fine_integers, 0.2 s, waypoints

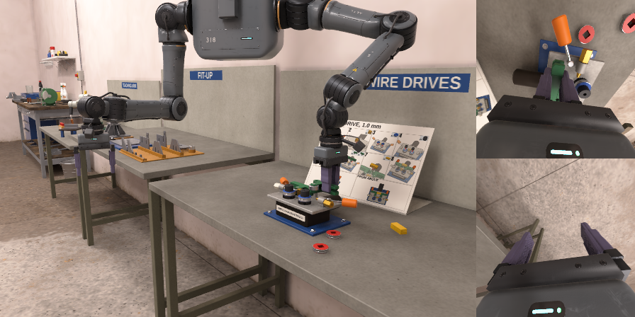R 407 -367 137, 4 1 -100, 65 -76 2, 94. L 323 381 115, 0 1 -100, 79 -61 -1, 20. Base. Camera 1463 452 442, -93 -29 -21, -29 96 -1
40710,-36668,13710,29391,10946,602,9400,32253,38147,11539,-28154,-13749,-25,1980,0,0,0

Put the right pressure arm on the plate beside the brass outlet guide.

40714,-36662,13711,29392,10947,603,9400,32252,38148,11039,-28169,-13749,-30,0,6,-28,1
